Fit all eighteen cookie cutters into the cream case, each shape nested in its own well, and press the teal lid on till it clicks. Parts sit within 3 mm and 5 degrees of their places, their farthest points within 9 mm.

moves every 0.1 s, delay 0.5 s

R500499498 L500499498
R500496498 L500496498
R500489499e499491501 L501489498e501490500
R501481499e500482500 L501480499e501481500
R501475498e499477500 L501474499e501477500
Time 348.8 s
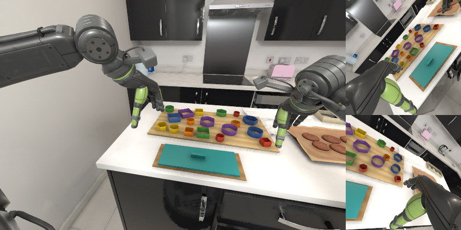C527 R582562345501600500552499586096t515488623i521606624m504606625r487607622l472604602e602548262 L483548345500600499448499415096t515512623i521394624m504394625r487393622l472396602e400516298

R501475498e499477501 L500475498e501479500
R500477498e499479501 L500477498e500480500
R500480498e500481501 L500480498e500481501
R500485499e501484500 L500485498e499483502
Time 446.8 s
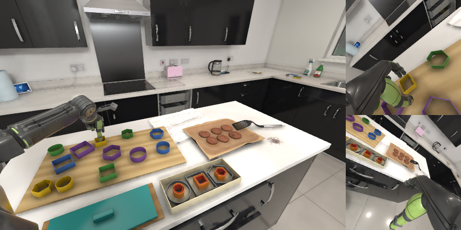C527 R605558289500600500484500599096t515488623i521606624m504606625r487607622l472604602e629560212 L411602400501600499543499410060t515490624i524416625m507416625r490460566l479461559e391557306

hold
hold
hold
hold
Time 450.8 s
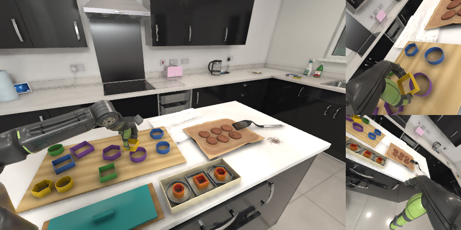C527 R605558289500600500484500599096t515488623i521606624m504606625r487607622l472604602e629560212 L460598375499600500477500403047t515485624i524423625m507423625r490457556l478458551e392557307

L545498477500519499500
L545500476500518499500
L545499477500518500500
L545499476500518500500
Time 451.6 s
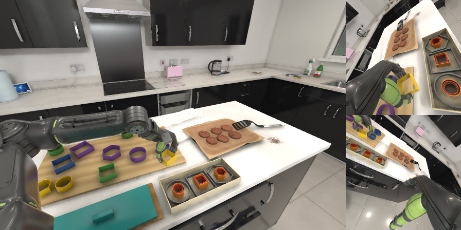C527 R604558289500600500484500599096t515488623i521606624m504606625r487607622l472604602e628560212 L500598355500600500429500430047t515485624i524423625m507423625r490457556l478458551e409551324

L516511491500507500500
L506509496500503499500
L500505498
L499501499
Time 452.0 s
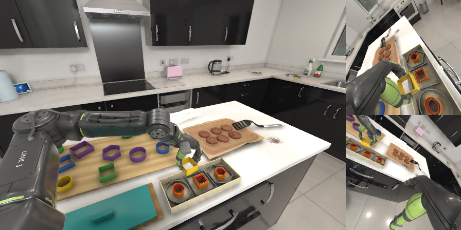C527 R604558289500600500484500599096t515488623i521606624m504606625r487607622l472604602e628560212 L519599345500600500412500452047t515485624i524423625m507423625r490457556l478458551e422549331

hold
hold
hold
hold
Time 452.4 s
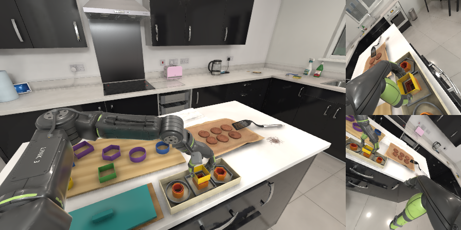C527 R604558289500600500484500599096t515488623i521606624m504606625r487607622l472604602e628560212 L525604342500600500408500460047t515485624i524423625m507423625r490457556l478458551e426550333

L499499500
L498499500
hold
hold
hold
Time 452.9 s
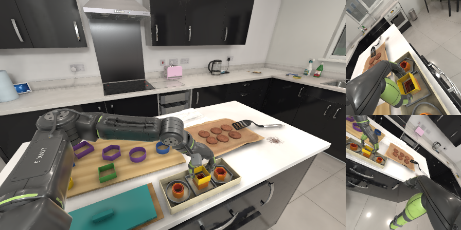C527 R604558289500600500484500599096t515488623i521606624m504606625r487607622l472604602e628560212 L525604342500600500408500460047t515485624i524423625m507423625r490457556l478458551e426551333

L502501500501500501500
L503504500
L502507500
L501510499
L500513499
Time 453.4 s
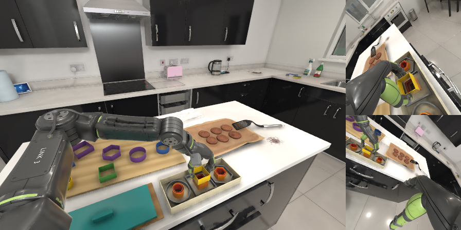C527 R604558289500600500484500599096t515488623i521606624m504606625r487607622l472604602e628560212 L525604342500600500408500460047t515485624i524423625m507423625r490457556l478458551e426551333

L499514499
L499512499
L499509499501500500500
hold
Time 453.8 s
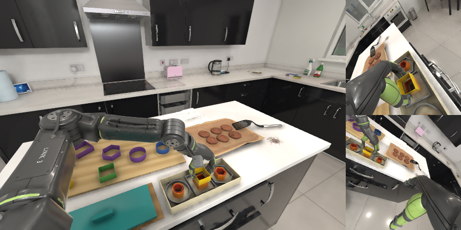C527 R604558289500600500484500599096t515488623i521606624m504606625r487607622l472604602e628560212 L526606343499600501408499460047t515485624i524423625m507423625r490457556l478458551e427552334

hold
hold
Lt501493500i500503500m499503500
Lt500498500i500501500m500501500
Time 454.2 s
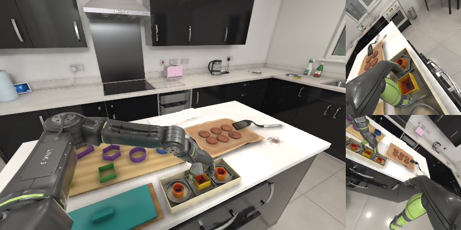C527 R604558289500600500484500599096t515488623i521606624m504606625r487607622l472604602e628560212 L526612343499600501408500460047t515485624i524423625m507423625r490457556l478458551e428554334

Lt500501500i500499500m500499500
Lt500503500i500497500m500497500
Lt500503500i500497500m500497500
hold
Lt500501500i500498500m500498500r500502504l500501503
hold
Lt500503500i500496500m500496500r500502507l501502506
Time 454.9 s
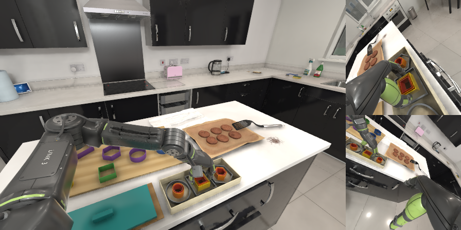C527 R604558289500600500484500599096t515488623i521606624m504606625r487607622l472604602e628560212 L526613343499600501408500460049t515486624i524422625m507422625r490457556l478458551e428554334

L500493500l500501503
L498486500l500500503e499491499
L492475499500498500500r500500502l500500502
L482469500500496500500r500500502
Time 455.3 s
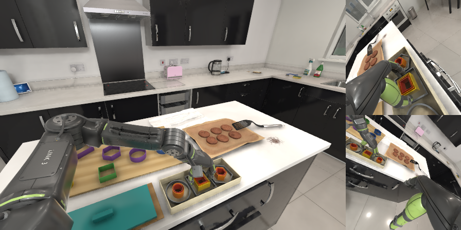C527 R604558289500600500484500599096t515488623i521606624m504606625r487607622l472604602e628560212 L526613343499600501408500460055t515488624i524419625m506419625r490459559l478459553e428555334

L466475502500494500500
L452486503500492500500r500500502l501500501
L446495504499490500500t500499500
L445498504499489500500
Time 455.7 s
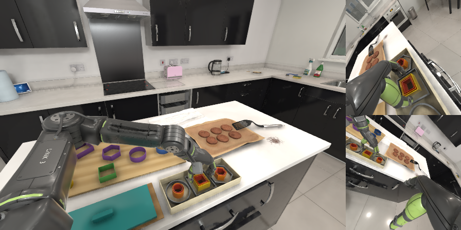C527 R604558289500600500484500599096t515488623i521606624m504606625r487607622l472604602e628560212 L525607343499600501409500459060t515491624i524416625m507416625r490459564l478460557e426551333

L446499504500489501500l500501501
L447499503500490501500
L446500503500490500500
L446500502500490500500
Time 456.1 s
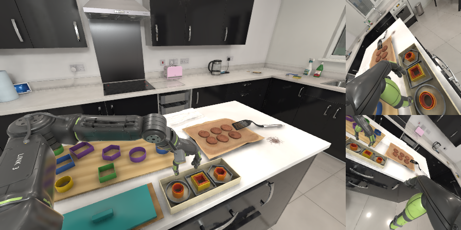C527 R604558289500600500484500599096t515488623i521606624m504606625r487607622l472604602e628560212 L507600344499600501415500448061t515491624i524416625m506415625r490459566l479460559e409552324

L446499500500489501500
L446499498500489501500e478516454
L446499497500490500500e482517453
L447499497499490500500
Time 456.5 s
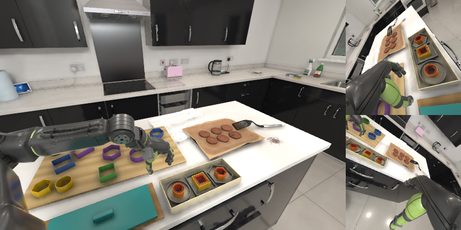C527 R605558289500600500484500599096t515488623i521606624m504606625r487607622l472604602e628560212 L483600346500600501424500435060t515491624i524416625m506415625r490459566l479461560e392557307

L446500495499489501500
L446499494500489501500
L447498492500490500500e495513456
L447498491500490500500e499513460
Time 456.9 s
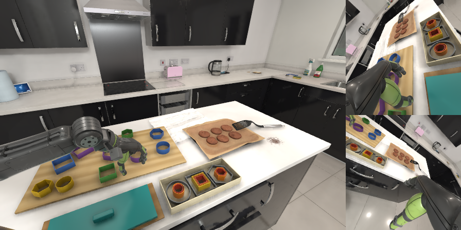C527 R605559289500600500484500599096t515488623i521606624m504606625r487607622l472604602e629560212 L460601347500600501436501424060t515491624i524416625m506415625r490459566l479461560e381564286

L447499490500490500500e501510462
L448499489500490500500e503507466
L448499488500489501500e504507469
L449499489500489501500e505507475
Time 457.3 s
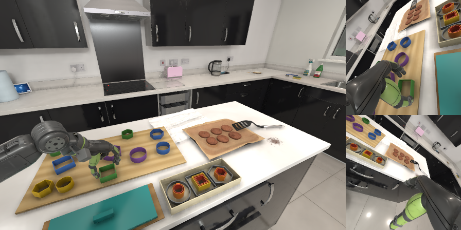C527 R605559289500600500484500599096t515488623i521606624m504606625r487607622l472604602e629560212 L436601345500600500449500414060t515491624i524416625m506415625r490459566l479461560e378569266

L449500489500490500500
L451502489500490500500
L458506490500491500500
L468509493500493500500
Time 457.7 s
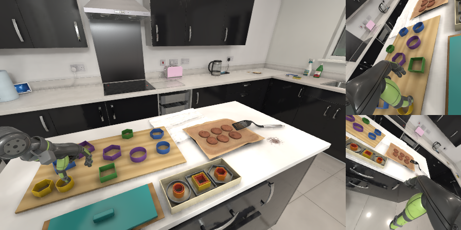C527 R605558289500600500484500599096t515488623i521606624m504606625r487607622l472604602e629560213 L413600341500600500463500407060t515491624i524416625m506415625r490459566l479461560e379573250

L481510496
L492509498499499501500
hold
L501501500
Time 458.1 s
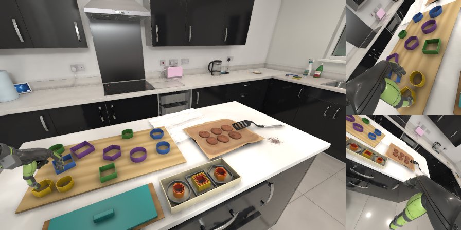C527 R605558289500600500484500599096t515488623i521606624m504606625r487607622l472604602e629560213 L392602336501600501477501403060t515491624i524416625m506415625r490459566l479461560e381575241

hold
hold
hold
hold
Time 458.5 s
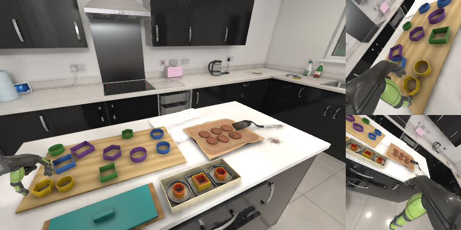C527 R605558289500600500484500599096t515488623i521606624m504606625r487607622l472604602e629560213 L386606335500600500481500402060t515491624i524416625m506415625r490459566l479461560e382576239

L502498500
hold
hold
L501499500
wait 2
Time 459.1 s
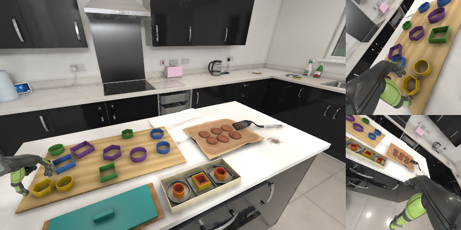C527 R605558289500600500484500599096t515488623i521606624m504606625r487607622l472604602e629560213 L386606335500600500481500402060t515491624i524416625m506415625r490459566l479461560e382576240

L501504501501500500500
L501509502
L501512501e502508499
L501512500t500494500i500505500m500506500e502507500
L501509500t500490500m500511500e502506498
L500504500t500495500i500505500m500505500e501502499
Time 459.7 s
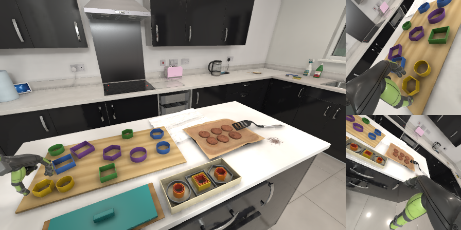C527 R605558289500600500484500599096t515488623i521606624m504606625r487607622l472604602e629560213 L387607336500600500481500402060t515491624i524416625m506415625r490459566l479461560e382576239

L500501499t500496500i500505500m500505500
Lt500502500i500505500m500499500
Lt500501500i499500500m500501500
L501500500t501495499i499501500m500502499r500500499l500500499
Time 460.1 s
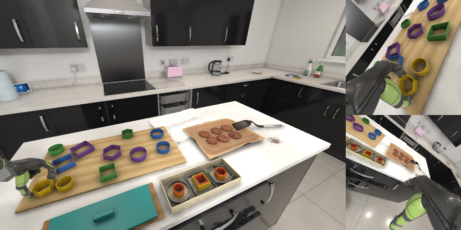C527 R605558289500600500484500599096t515488623i521606624m504606625r487607622l472604602e629560213 L387612336500600501480501402051t515486624i524419625m506421625r490459566l479461560e383579239

L501499500t501489499i499502500m500505499r500500497l501500497
L501493500
L501485500i500504499m500505499r500500497l501499497
L505474501i500505499m500506499r500500497l501499497
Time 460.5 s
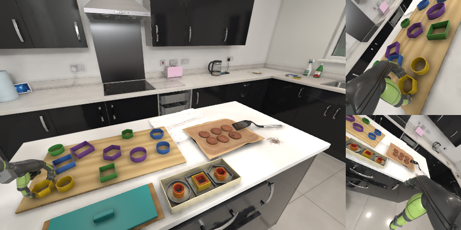C527 R605558289500600500484500599096t515488623i521606624m504606625r487607622l472604602e629560213 L387612336500600501481501402050t515487624i524423625m507422626r490459566l479461560e383579239

L513467503t500492499
L529473506i500504500r500500497l500500498e495492512
L544484510500499500500r499500497l500500498e495495516
L551492512e495494521
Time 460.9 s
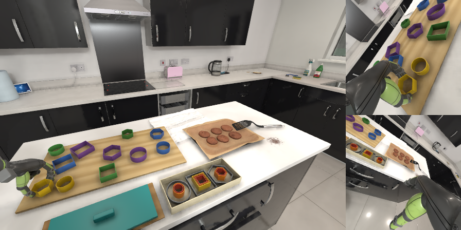C527 R605558289500600500484500599096t515488623i521606624m504606625r487607622l472604602e629560213 L387610336500600501481501402047t515484624i523422625m507422625r491460563l479461557e382578239

L552497513500499500500t500491499r500499497l500499498
L552499513
L553500512
L553499512500499499500e497492540
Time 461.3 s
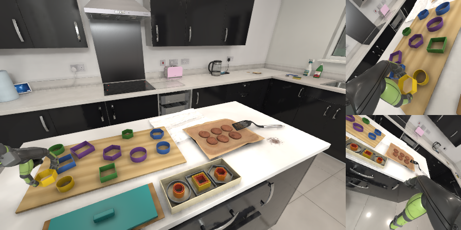C527 R605558289501600500484500599096t515488623i521606624m504606625r487607622l472604602e629560213 L398599339500600500481500402047t515485624i524423625m507423625r490460560l479460554e380574244

L552499512r499499499l500499499e501492547
L553498511501499499500e504489549
L553499509e509487552
L553499508e513486555
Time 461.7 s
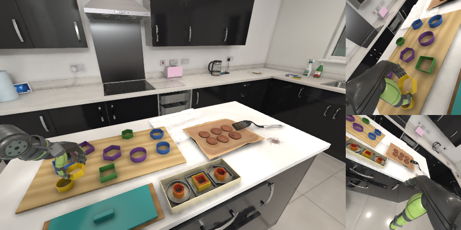C527 R605559289500600500484500599096t515488623i521606624m504606625r487607622l472604602e629560212 L421599344500600500482500402047t515485624i524423625m507423625r491459557l479459552e378569257

L553499508500499500500
L554499507
L554498505500499499500
L554499504
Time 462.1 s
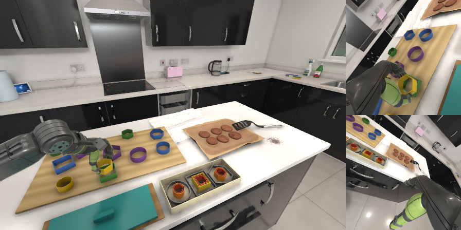C527 R605559289500600500484500599096t515488623i521606624m504606625r487607622l472604602e629560212 L444599348500600500483500401047t515485624i524423625m507423625r490458556l478458551e379565279

L553499503e542485549
L553498501501499499500
L554498500
L554500499500499500500
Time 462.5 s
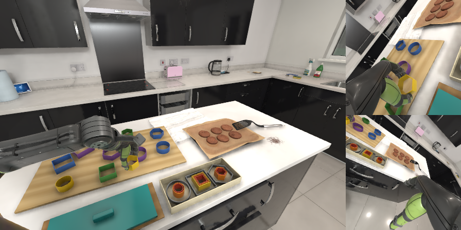C527 R605558289500600500484500599096t515488623i521606624m504606625r487607622l472604602e629560212 L467598351500600500484500401047t515485624i524423625m507423625r490458556l478458551e390558304

L553498499e556491531
L553498498e555491525
L552499497500500499500e555493519
L552499497e555494514
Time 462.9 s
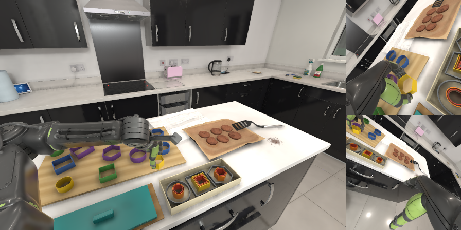C527 R605559289500600500484500599096t515488623i521606624m504606625r487607622l472604602e629560212 L491599353500600500486500401047t515485624i524423625m507423625r490458556l478458551e409553324

L552499498500499500500
L552499498
L550502497
L541506497500500499500
